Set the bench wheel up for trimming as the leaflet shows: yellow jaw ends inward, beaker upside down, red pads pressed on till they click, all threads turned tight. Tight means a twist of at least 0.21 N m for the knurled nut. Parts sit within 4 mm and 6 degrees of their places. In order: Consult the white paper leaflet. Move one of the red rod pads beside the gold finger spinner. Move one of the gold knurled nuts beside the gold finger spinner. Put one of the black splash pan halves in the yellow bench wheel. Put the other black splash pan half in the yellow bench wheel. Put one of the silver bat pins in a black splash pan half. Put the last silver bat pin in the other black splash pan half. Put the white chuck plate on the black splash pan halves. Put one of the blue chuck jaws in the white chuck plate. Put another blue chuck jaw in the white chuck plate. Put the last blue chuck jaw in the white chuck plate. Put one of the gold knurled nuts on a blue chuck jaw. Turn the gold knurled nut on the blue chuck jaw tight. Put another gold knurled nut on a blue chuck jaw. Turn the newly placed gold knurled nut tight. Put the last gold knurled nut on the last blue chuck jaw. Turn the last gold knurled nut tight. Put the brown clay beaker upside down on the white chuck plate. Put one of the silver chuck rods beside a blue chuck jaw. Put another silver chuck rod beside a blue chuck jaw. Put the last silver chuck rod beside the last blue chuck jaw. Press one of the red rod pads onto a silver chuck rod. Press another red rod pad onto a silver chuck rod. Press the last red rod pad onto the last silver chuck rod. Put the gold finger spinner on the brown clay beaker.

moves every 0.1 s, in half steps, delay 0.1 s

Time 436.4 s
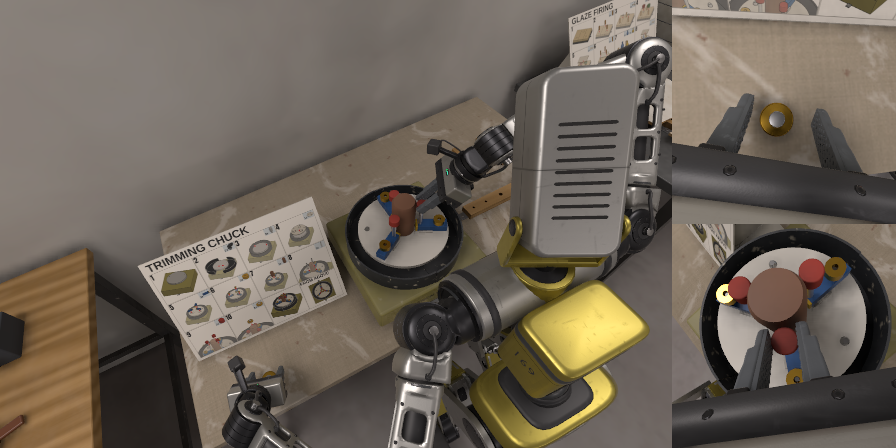C552 R527662381441581505508500600025e624601405 L431712301489581558598500518058e500677235

hold
hold
R500504500
R500508500
R500510500
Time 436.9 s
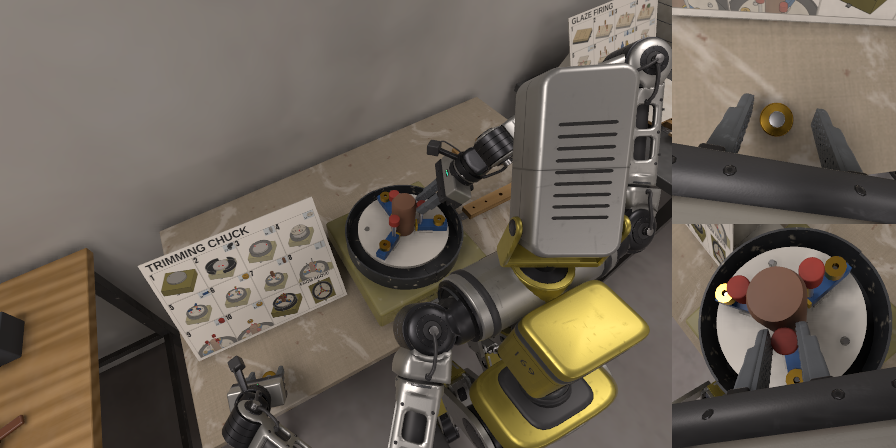C552 R527663381441581505508500600025e624601405 L431712301489581558598500518058e500677235

R500510500
R500510500
R502514500
R502518500e496496497
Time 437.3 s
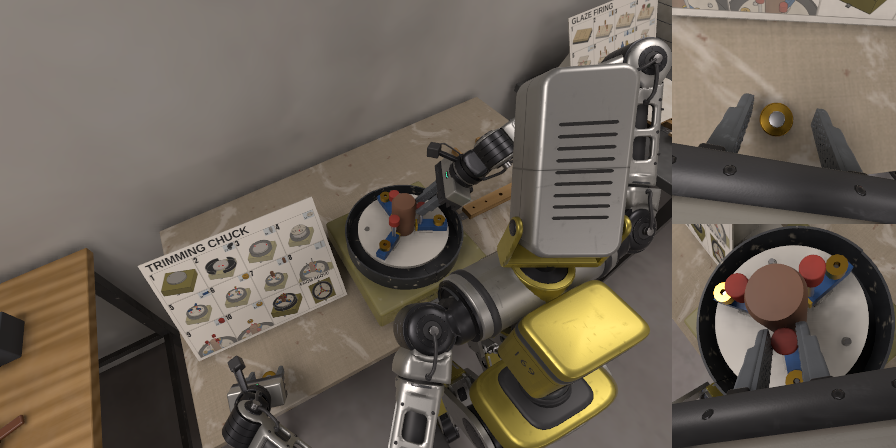C552 R527664381441580505508500600025e624601405 L431711301489581558598500518058e500677235

R502520502
hold
hold
hold
